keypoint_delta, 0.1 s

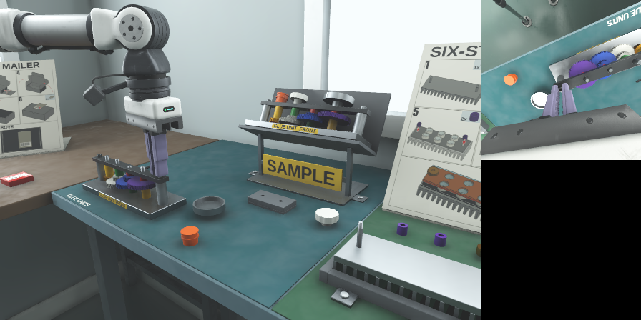R -148 188 563, 0 100 0, -65 0 76, 8. Base. Camera 269, -1 30 95, 100 4 0

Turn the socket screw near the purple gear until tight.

R500501500488500503515500500 B500500500
